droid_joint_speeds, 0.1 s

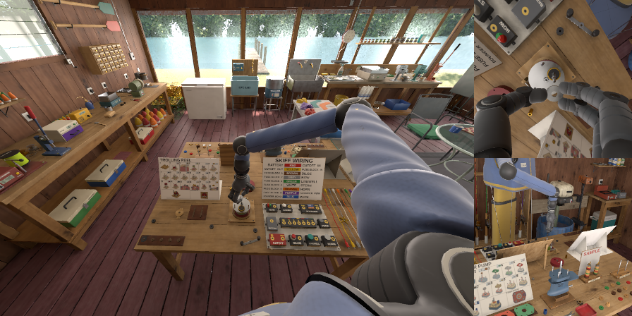R joints 89 47 -113 112 -68 -9 41, 657 -269 172, 0 0 -100, -38 92 0, 17, tips 0 -21 158, 15 18 159, -15 20 160. Torso joints 922. Base. Camera 137 -41 937, 72 -28 -63, -37 -93 0

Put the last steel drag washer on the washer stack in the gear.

[0.12, 0.01, -0.07, 0.04, 0.00, 0.07, 0.03, 0.91, 0.000, 0.000, 0.000, 0.000, 0.000, 0.000, 0.000, 0.000, 0.000, -0.065, 0.000, 0.000, 0.00]
